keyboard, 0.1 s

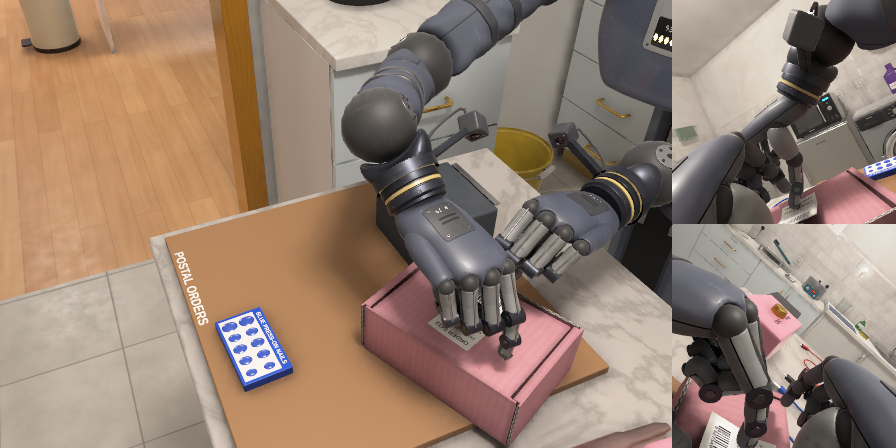R 130 471 414, 15 95 -26, 51 -30 -81, 30, tips 18 16 125, 15 79 125, 6 43 74, -10 40 66, -21 39 59. L 154 462 481, -67 67 -32, 48 72 50, 20, tips 16 -20 124, 15 -66 125, 6 -44 72, -10 -40 65, -22 -39 57. Base. Camera 574, -1 63 78, 100 2 0

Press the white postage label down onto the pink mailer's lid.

R> z7 L> d2 w2 x7
